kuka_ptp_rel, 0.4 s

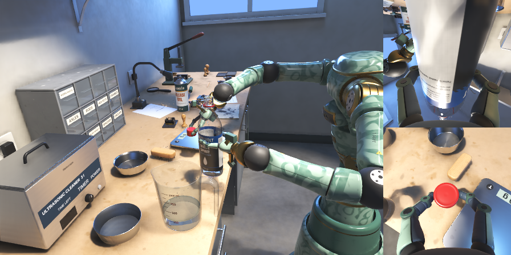R joints 99 1 -98 63 66 -49 135, 568 122 112, 62 35 -71, 49 -87 0, 29, tips 0 -21 96, 0 19 96. L joints 13 68 -8 108 -44 17 24, 473 260 158, 82 -58 0, 58 82 0, 55, tips 0 33 96, 0 -33 97. Torso joints 336. Camera 312 976 519, 26 -88 -41, -96 -25 -7

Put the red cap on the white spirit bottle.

R: PTP_REL {A1 8.37, A2 3.62, A3 7.24, A4 5.29, A5 6.12, A6 -10.08, A7 -3.00}
R: GRIP(14.1)
L: PTP_REL {A1 8.96, A2 2.10, A3 -13.65, A4 6.64, A5 -3.60, A6 -7.81, A7 4.92}
L: GRIP(40.1)
